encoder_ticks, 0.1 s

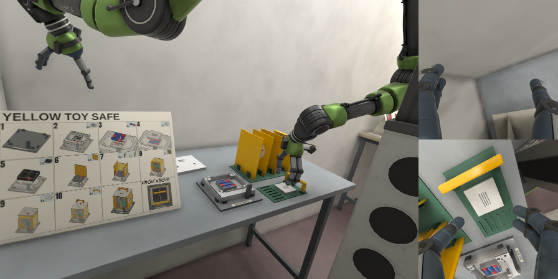R joints -59 -34 104 -39 -70 -76, 210 -117 61, -1 10 -99, -87 49 6, 74, tips 0 -46 146, 12 45 146, -12 45 147. L joints 31 40 63 33 -110 20, 702 479 339, 59 -2 -80, -50 -80 -35, 126, tips 0 75 145, 12 -74 147, -12 -74 147. Torso joints 830. Base. Camera -138 570 410, 72 -62 -32, -62 -78 11
1378,1664,3235,1600,1256,1181,74,0,-46,146,12,45,146,-12,45,147,2404,2500,2767,2429,798,2280,126,0,75,145,12,-74,147,-12,-74,147,830,0,0,2048

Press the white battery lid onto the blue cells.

1337,1657,3190,1549,1350,1076,75,0,-46,146,12,45,146,-12,46,147,2404,2500,2766,2429,799,2279,126,0,75,145,12,-74,147,-12,-74,147,830,0,0,2048
